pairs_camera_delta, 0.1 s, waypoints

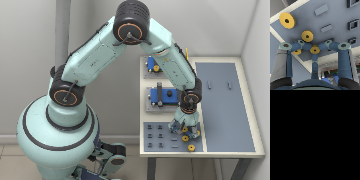R 197 164 1437, 0 64 76, -60 -61 52, 20, tips 0 -19 132, 16 9 132, -16 9 132. Base. Camera 1209, -1 -64 -77

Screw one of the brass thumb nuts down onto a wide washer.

position x=+0 y=+0 z=-1 rotation rx=-0.1 ry=+0.2 rz=+0.0 grip=-13 thumb thumb_x=+0 thumb_y=+3 thumb_z=-2 index index_x=-5 index_y=-2 index_z=-3 middle middle_x=+5 middle_y=-3 middle_z=-3 | base forward=-1 left=+0 turn_left=+0.0
